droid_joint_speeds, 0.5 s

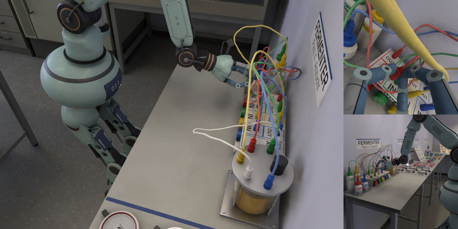R joints 4 36 121 -21 -54 85, 618 24 166, 91 22 -36, 30 -94 18, 6, tips 0 -16 146, 6 6 141, -5 7 143. Torso joints 289. Base. Camera 602 -827 756, -23 69 -69, 95 31 -1

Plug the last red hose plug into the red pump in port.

[-0.05, 0.36, -0.34, 0.02, -0.25, 0.14, 0.86, 0.000, -0.004, 0.004, 0.005, 0.002, 0.006, -0.004, 0.002, 0.006, 0.000, 0.000, 0.000, 0.000]
